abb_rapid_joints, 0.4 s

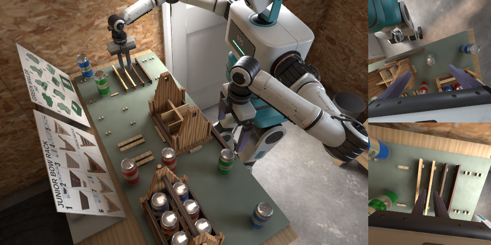R joints 99 44 -114 65 -76 76 98, 569 -365 77, 0 0 -100, -98 -19 0, 24. L joints 130 73 -100 124 -64 107 -126, 320 314 276, 0 0 -100, 0 100 0, 128. Torso joints 389. Base. Camera 631 749 967, -20 -59 -78, -95 32 0
T_ROB_R: MoveAbsJ [98.7,43.6,-114.3,65.3,-76.1,76.2,98.0], vmax, fine, tool0;
T_ROB_R: g_MoveTo 23.8;
T_ROB_L: MoveAbsJ [129.5,73.3,-99.7,124.0,-64.3,106.7,-126.3], vmax, fine, tool0;
T_ROB_L: g_MoveTo 128.0;
Set_torso [389.1];
Set_base [0.0,0.0,0.0];

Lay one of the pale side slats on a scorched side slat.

T_ROB_R: MoveAbsJ [97.6,42.8,-116.0,64.3,-75.2,73.8,97.4], vmax, fine, tool0;
T_ROB_L: MoveAbsJ [129.6,73.2,-99.6,123.9,-64.3,106.7,-126.4], vmax, fine, tool0;
